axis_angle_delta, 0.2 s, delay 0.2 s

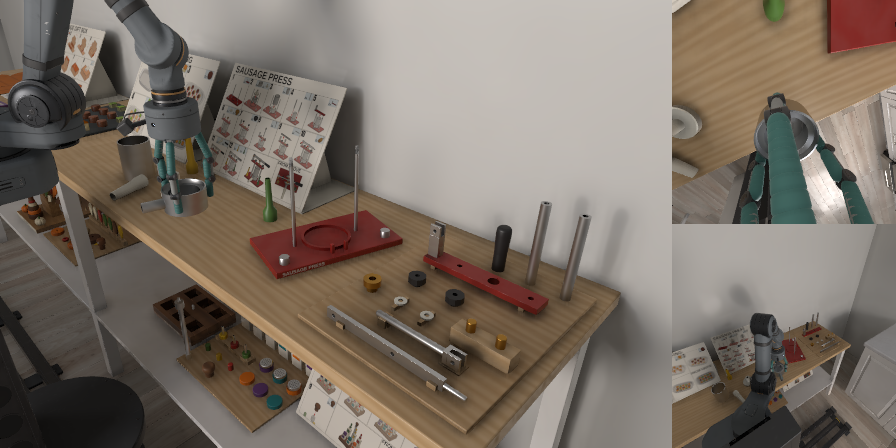R 318 -297 88, 0 0 -100, 26 -96 0, 88. Base. Camera -152 -1212 546, 62 62 -47, 71 -71 0

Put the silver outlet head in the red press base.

position: 0.0 0.0 0.1; rotation: -0.30 0.94 -0.15 0.1; gripper: 7.9
base: 0.0 -0.8 0.0
